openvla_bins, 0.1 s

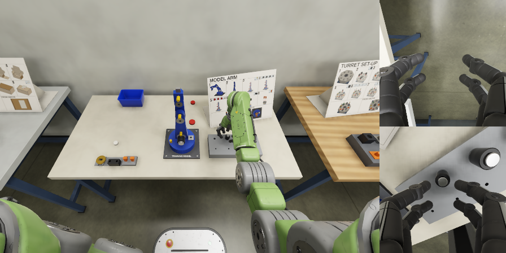R 200 51 853, 0 62 79, 87 39 -31, 35, tips 19 -25 146, 18 26 146, -18 26 147, -18 -25 146. L -604 306 516, 1 62 79, 1 79 -62, 58, tips 18 37 146, 18 -37 147, -18 -37 147, -18 37 147. Base. Head 0 52. Camera 798, 0 -61 -79

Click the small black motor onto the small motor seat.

128 132 133 128 128 128 62 128 130 128 128 126 128 128 126 128 128 130 128 128 128 128 128 128 128 118 128 128 128 128 128 128 128 128 128 128 128 128 128 128 128 128 128
